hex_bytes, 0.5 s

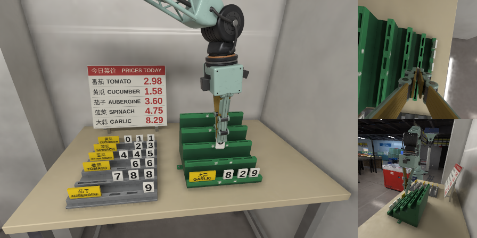R 150 302 530, 11 99 1, 12 0 -99, 5. Base. Camera 456, 1 41 91, 100 -1 0

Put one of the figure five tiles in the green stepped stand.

C80860969800800800FFF800800800
